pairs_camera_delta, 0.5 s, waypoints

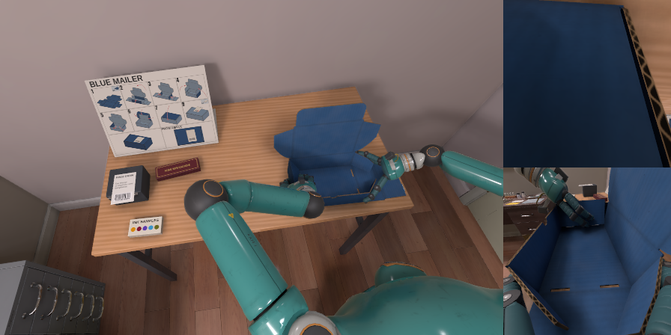R 369 31 945, -88 29 38, -6 -85 52, 126, tips 0 -93 134, 12 91 136, -12 86 139. L 156 45 953, -2 -24 97, -99 11 1, 30, tips 0 25 144, 12 -27 146, -12 -19 146. Base. Camera 880, -5 -52 -85

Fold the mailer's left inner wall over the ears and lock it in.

R: position x=-1 y=+0 z=+0 rotation rx=+0.1 ry=+0.0 rz=+0.1 thumb thumb_x=+0 thumb_y=+2 thumb_z=+1 index index_x=+0 index_y=-2 index_z=+0 middle middle_x=+0 middle_y=+0 middle_z=+0 | L: position x=-4 y=+1 z=+5 rotation rx=-0.4 ry=-1.6 rz=-0.4 grip=-18 thumb thumb_x=+0 thumb_y=-13 thumb_z=-4 index index_x=+0 index_y=+14 index_z=-3 middle middle_x=+0 middle_y=+11 middle_z=-3 | base forward=+0 left=-1 turn_left=+0.0
